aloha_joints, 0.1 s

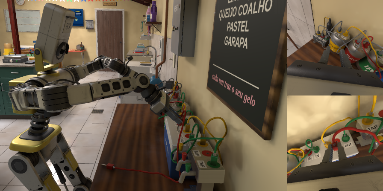R joints 106 39 -100 78 -107 54 -128, 674 -211 223, 73 8 -68, -1 -99 -13, 17. L joints 113 68 -99 132 43 -95 89, 474 328 254, 77 42 -48, 49 -87 1, 32. Torso joints 407. Base. Camera 619 -1019 553, -10 95 -28, 99 11 2
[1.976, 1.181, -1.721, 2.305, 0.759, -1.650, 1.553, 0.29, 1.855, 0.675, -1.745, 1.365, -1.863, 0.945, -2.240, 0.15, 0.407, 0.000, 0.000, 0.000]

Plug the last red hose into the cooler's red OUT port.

[1.977, 1.181, -1.721, 2.305, 0.759, -1.650, 1.552, 0.29, 1.823, 0.639, -1.755, 1.296, -1.920, 0.845, -2.340, 0.00, 0.407, 0.000, 0.000, 0.000]
